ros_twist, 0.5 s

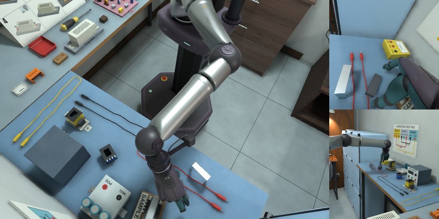R 607 423 72, -21 12 -97, 50 87 0, 87, tips 15 -4 125, 23 97 127, 7 99 125, -10 40 66, -21 39 59. Camera 767 441 839, -40 -28 -87, -65 76 6

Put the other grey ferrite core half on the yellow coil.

twist: {linear: {x: -0.016, y: 0.010, z: -0.072}, angular: {x: 0.00, y: 0.00, z: 0.00}}
gripper: {position: 0.077}
thumb: {thumb_x: 0.000, thumb_y: 0.012, thumb_z: -0.001}
index: {index_x: -0.001, index_y: 0.010, index_z: -0.001}
middle: {middle_x: 0.000, middle_y: -0.016, middle_z: 0.000}
ring: {ring_x: 0.000, ring_y: 0.000, ring_z: 0.000}
little: {little_x: 0.000, little_y: 0.000, little_z: 0.000}
